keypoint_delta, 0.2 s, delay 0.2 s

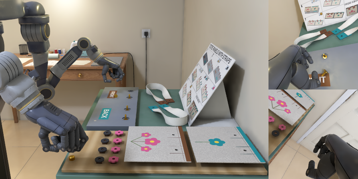R -170 346 590, 0 100 0, 100 0 -4, 12, tips 17 27 106, 18 66 108, 6 43 74, -10 40 66, -22 39 60. L -103 387 1323, 12 96 -23, -95 5 -30, 12, tips 17 -27 106, 18 -65 107, 6 -43 74, -10 -40 67, -21 -39 59. Base. Camera 473, 0 30 95, 100 1 0

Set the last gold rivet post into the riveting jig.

R500500500505500500496500501t500500500m500500500r500500499l500500500 L485529504522495490506498500t500498500i500500501m500500500r500500499l500500500 B500500500
